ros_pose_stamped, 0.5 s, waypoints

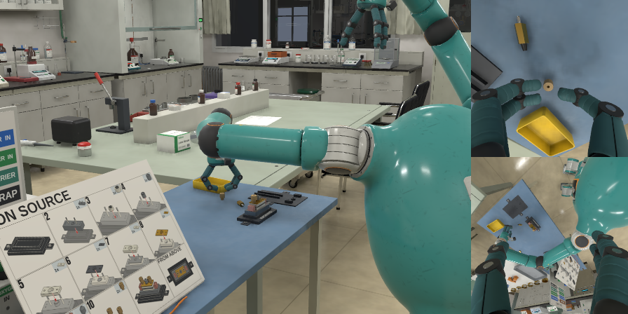R 283 64 507, -3 26 -97, -99 -14 -1, 126, tips 0 -75 146, 12 74 147, -12 74 147. L 582 372 32, 0 1 -100, 10 100 0, 22, tips 0 20 129, 12 -19 130, -12 -19 130. Base. Camera -1019 911 567, 91 -33 -24, -35 -94 -1
right_pose: {position: {x: 0.2834, y: 0.0639, z: 0.5070}, orientation: {x: -0.751, y: 0.648, z: 0.095, w: 0.089}}
right_gripper: {position: 0.1261}
right_thumb: {thumb_x: 0.0000, thumb_y: -0.0749, thumb_z: 0.1456}
right_index: {index_x: 0.0115, index_y: 0.0736, index_z: 0.1467}
right_middle: {middle_x: -0.0115, middle_y: 0.0737, middle_z: 0.1467}
left_pose: {position: {x: 0.5816, y: 0.3719, z: 0.0319}, orientation: {x: -0.048, y: -0.999, z: -0.003, w: 0.001}}
left_gripper: {position: 0.0223}
left_thumb: {thumb_x: 0.0000, thumb_y: 0.0203, thumb_z: 0.1290}
left_index: {index_x: 0.0115, index_y: -0.0191, index_z: 0.1304}
left_middle: {middle_x: -0.0115, middle_y: -0.0190, middle_z: 0.1302}
base: {forward: 0.0000, left: 0.0000, turn_left: 0.000}

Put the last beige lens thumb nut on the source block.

right_pose: {position: {x: 0.2833, y: 0.0638, z: 0.5071}, orientation: {x: -0.751, y: 0.648, z: 0.095, w: 0.089}}
right_middle: {middle_x: -0.0115, middle_y: 0.0736, middle_z: 0.1468}
left_pose: {position: {x: 0.5810, y: 0.3720, z: 0.0153}, orientation: {x: -0.049, y: -0.999, z: -0.002, w: 0.001}}
left_gripper: {position: 0.0220}
left_thumb: {thumb_x: 0.0000, thumb_y: 0.0200, thumb_z: 0.1287}
left_index: {index_x: 0.0115, index_y: -0.0196, index_z: 0.1303}
left_middle: {middle_x: -0.0115, middle_y: -0.0192, middle_z: 0.1299}
